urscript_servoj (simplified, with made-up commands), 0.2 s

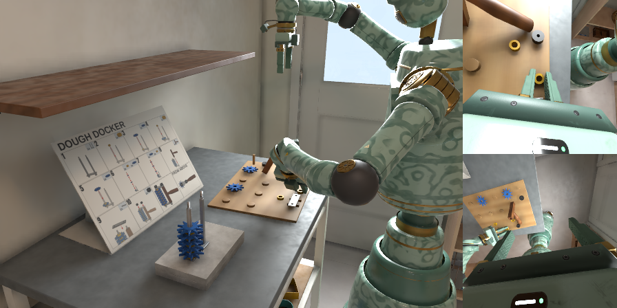R joints 134 23 -107 81 -95 116 -165, 495 -120 361, 0 0 -100, 0 -100 0, 110. L joints 48 58 -65 116 112 -69 143, 364 145 24, -11 -63 -77, -99 16 0, 19. Torso joints 341. Base. Camera 179 1216 552, 34 -87 -36, -93 -36 -1
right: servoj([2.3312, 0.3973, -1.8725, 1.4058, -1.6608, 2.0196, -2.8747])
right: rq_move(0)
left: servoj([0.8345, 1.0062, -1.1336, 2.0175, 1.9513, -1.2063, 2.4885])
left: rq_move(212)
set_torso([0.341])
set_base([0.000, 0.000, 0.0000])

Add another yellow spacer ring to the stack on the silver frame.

right: servoj([2.3311, 0.3968, -1.8726, 1.4049, -1.6608, 2.0198, -2.8753])
left: servoj([0.8401, 1.0085, -1.1342, 2.0241, 1.9479, -1.2076, 2.5074])
left: rq_move(230)
set_base([0.000, 0.000, -0.0001])
